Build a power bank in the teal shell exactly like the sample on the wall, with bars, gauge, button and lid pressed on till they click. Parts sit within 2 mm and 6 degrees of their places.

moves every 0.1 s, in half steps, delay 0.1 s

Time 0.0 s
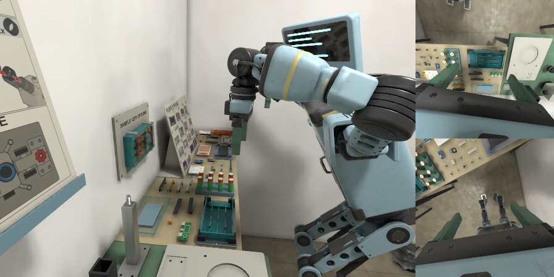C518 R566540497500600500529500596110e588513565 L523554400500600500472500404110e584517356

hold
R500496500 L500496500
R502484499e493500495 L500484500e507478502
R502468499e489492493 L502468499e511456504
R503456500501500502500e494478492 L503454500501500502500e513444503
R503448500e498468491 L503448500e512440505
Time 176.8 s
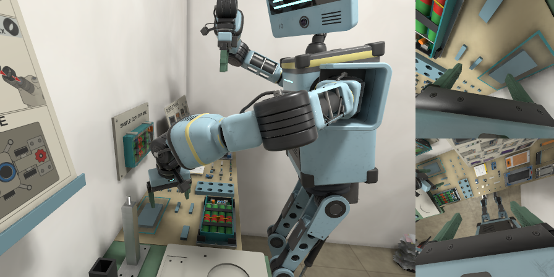C518 R516506483500600500515500599110e535487548 L470606406498594533404507474098e535527354

L440512487515560511500
L458514490510544510500
L475510495506524508500
L489508496501510504500
L496504498500504503500
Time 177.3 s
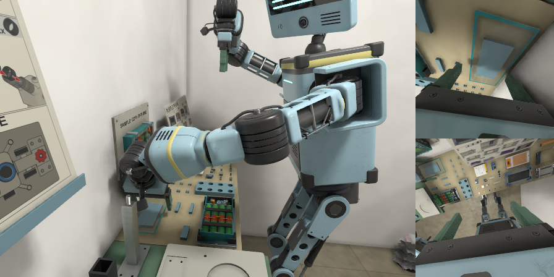C518 R516506482500600500514500599110e535487548 L460609404504591541400501508098e529534362

L497502500500502500500
hold
L500500500
hold
hold
hold
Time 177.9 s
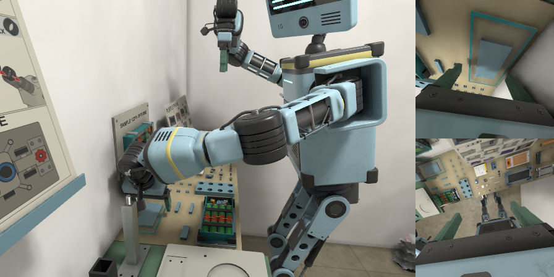C518 R516506482500600500514500599110e535487548 L460610404504591541400501509098e528535363

hold
L496506498
L493512495498498501500
L495516497
L497516497
L500510500
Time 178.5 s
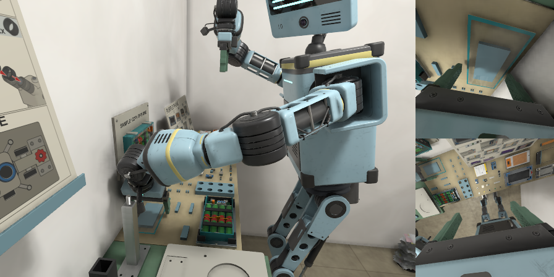C518 R516506482500600500514500599110e535487548 L459612403504592540400500508098e528536364

hold
hold
L500500500500500500460
L500500500500500500460
L500500500500500500460
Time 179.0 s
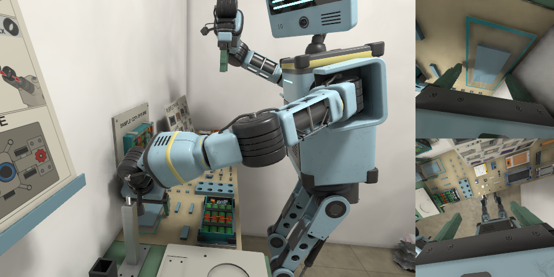C518 R516506482500600500514500599110e535487548 L459613403503592540400500508090e528536364

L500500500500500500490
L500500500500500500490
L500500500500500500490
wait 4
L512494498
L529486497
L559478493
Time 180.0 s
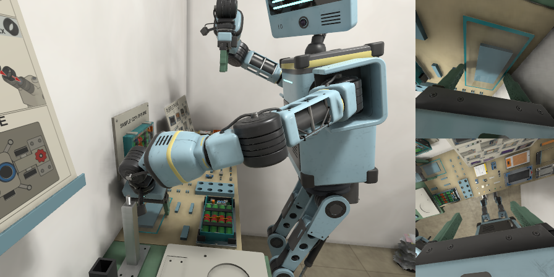C518 R516506482500600500514500599110e535487548 L462612403503592540400500508089e530535361

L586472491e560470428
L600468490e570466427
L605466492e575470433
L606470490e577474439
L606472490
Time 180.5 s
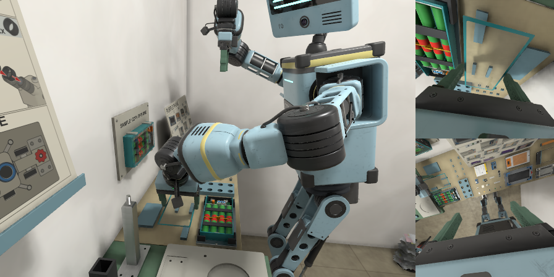C518 R516506482500600500514500599110e535487548 L488603401503592540400499508090e549527342

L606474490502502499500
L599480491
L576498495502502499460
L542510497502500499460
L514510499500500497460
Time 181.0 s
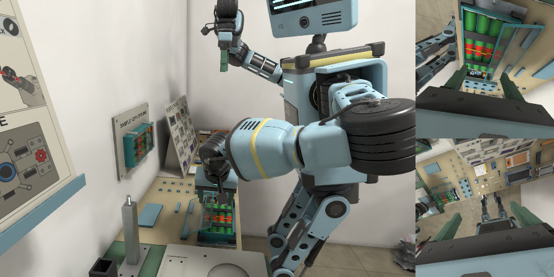C518 R516506482500600500514500599110e535487548 L510600399503591541400499509066e565524334

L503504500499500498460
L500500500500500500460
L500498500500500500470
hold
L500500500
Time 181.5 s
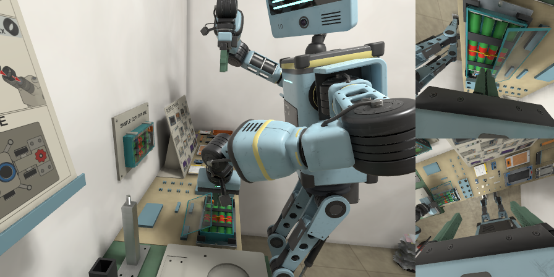C518 R516506482500600500514500599110e535487548 L511600399503591540400500509000e566524334

L497500500500500500540
L492496499498500494540
L484492500497498487540
L467500501492496475540
L449510501488494463540
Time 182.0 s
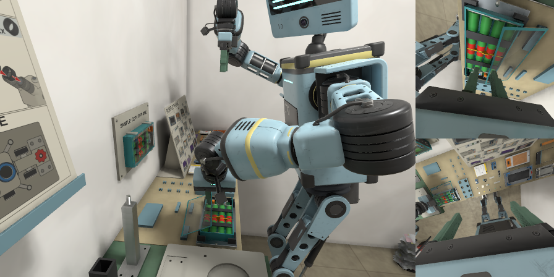C518 R516506482500600500514500599110e535487548 L507600399512592538401511507041e560525336

L442516501487494459540
L446520503487494462540
L464520504490496472527
L483516501494498484500
L492510499
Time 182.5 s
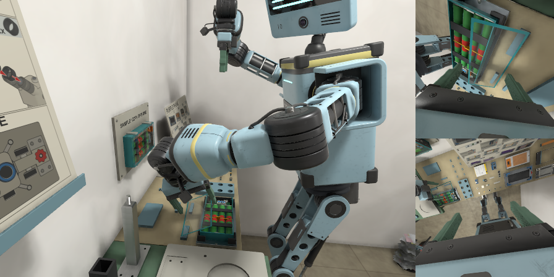C518 R516506483500600500514500599110e535487548 L495605400538587531408540500096e539531350

L497506500
hold
hold
L499500498
hold
hold
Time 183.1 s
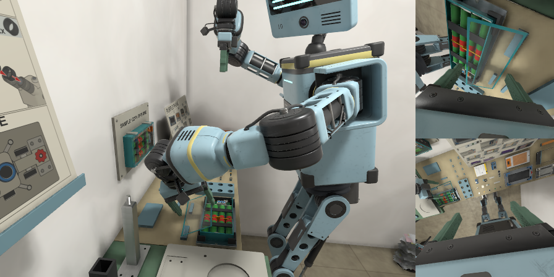C518 R516506482500600500514500599110e535487548 L495605400538587531409540500096e539531351

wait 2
L503506500499498498500
L506512501
L506516501
L506514501
L503508500
